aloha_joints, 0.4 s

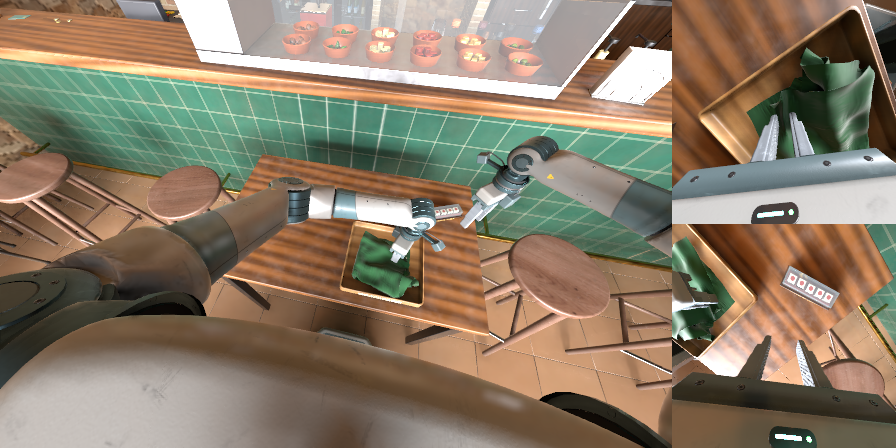R joints 70 50 -82 98 -104 84 8, 605 -321 942, 0 0 -100, 64 -76 0, 47. L joints 56 0 -91 81 57 -85 149, 496 -124 799, -1 1 -100, -92 40 1, 21. Torso joints 833. Base. Camera 124 13 1544, 52 12 -85, 23 -97 0
[0.984, -0.007, -1.583, 1.405, 1.000, -1.479, 2.606, 0.16, 1.213, 0.871, -1.435, 1.710, -1.817, 1.461, 0.136, 0.37, 0.833, 0.000, 0.000, 0.000]

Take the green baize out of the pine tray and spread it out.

[0.982, -0.006, -1.585, 1.406, 1.000, -1.479, 2.606, 0.04, 1.214, 0.871, -1.435, 1.709, -1.816, 1.461, 0.135, 0.37, 0.833, 0.000, 0.000, 0.000]
